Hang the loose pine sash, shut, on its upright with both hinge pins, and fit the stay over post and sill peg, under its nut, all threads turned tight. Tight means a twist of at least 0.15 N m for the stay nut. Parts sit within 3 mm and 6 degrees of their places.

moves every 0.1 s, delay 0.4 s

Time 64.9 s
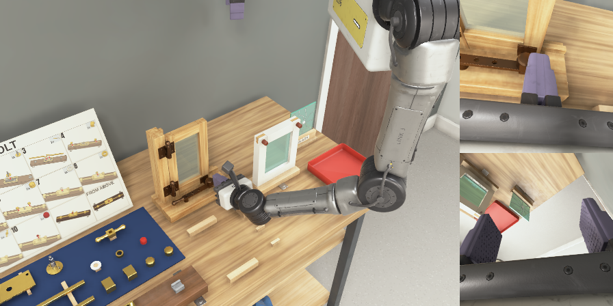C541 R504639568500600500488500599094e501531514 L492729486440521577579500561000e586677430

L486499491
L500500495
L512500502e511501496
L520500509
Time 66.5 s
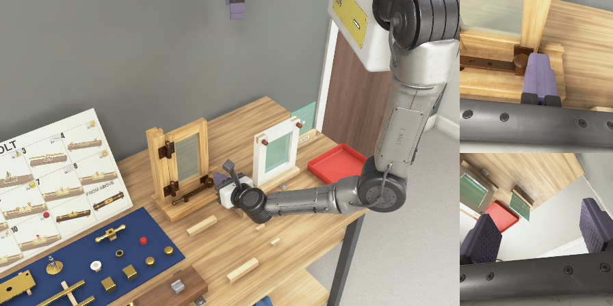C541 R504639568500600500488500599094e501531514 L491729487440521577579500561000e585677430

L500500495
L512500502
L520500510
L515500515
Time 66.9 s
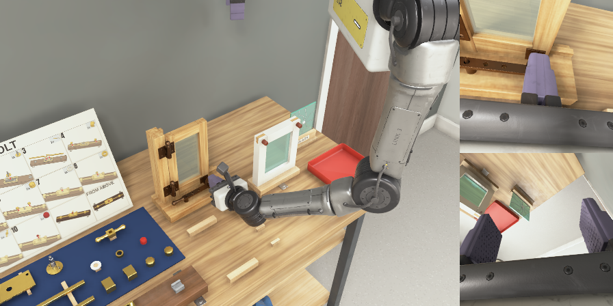C541 R504639568500600500487500599094e501531514 L488729484441521578579500561000e581677429

L504500513
L492500504
L487500496
L484500490
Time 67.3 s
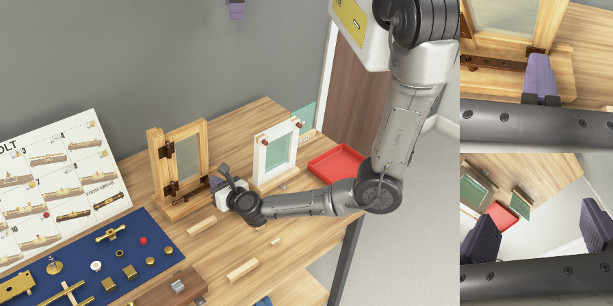C541 R504639568500600500488500599094e501531514 L490729484440521578579500561000e584677428

L480500487
L487499491
L498499494
L511500501
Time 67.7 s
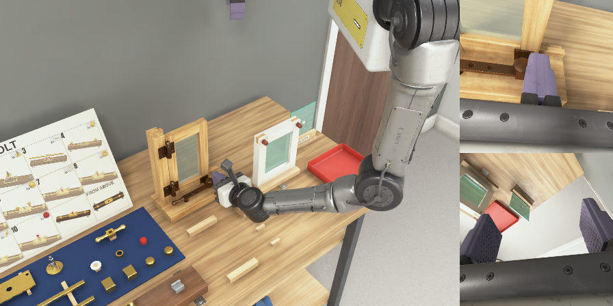C541 R505639568500600500488500599094e501531514 L490729487441521578580500561000e584677430

L521501509
L518501512
L508500507
hold
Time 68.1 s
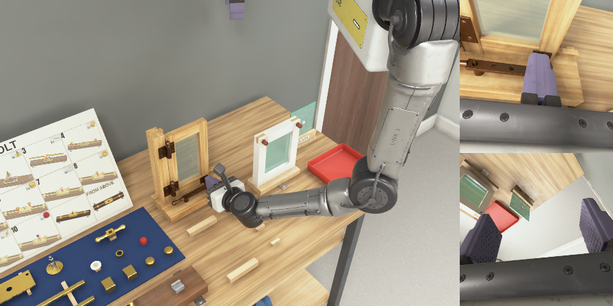C541 R504639568500600500488500599094e501531514 L486729483441521578579500561000e581677428

hold
L498500499499506499528
L495500498497512499500
L492500495496515498500
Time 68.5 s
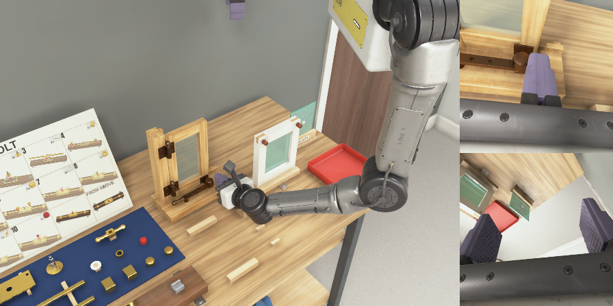C541 R504639568500600500488500599094e501531514 L492729486440521577579500561000e586677430

L493500496496515498500
L494500497496515498500
L494500497496514498500
L494500502497510498500
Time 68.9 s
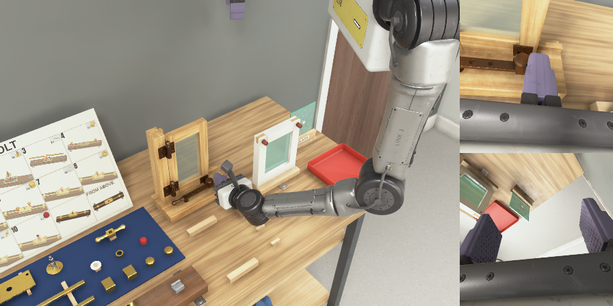C541 R504639568500600500487500599094e501531514 L491729486447523581584501555000e583677426

L495501508498505499500
L496502513e488498505
L496502513500501500472
L497500508
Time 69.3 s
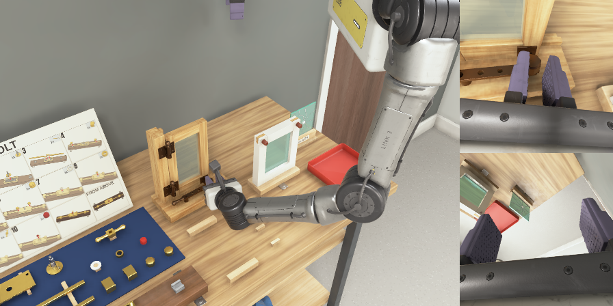C541 R504639568500600500488500599094e501531514 L488729484465529589593501536023e571675420

hold
L501500500
hold
hold
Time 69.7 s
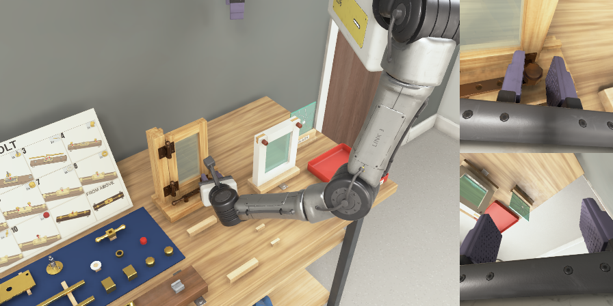C541 R504639568500600500488500599094e501531514 L486729488470531590595500531028e566674421

L501500500500501500500
L501501501500511500500
L501501503500521500500
L500501503500525500500
L500501503500522500500
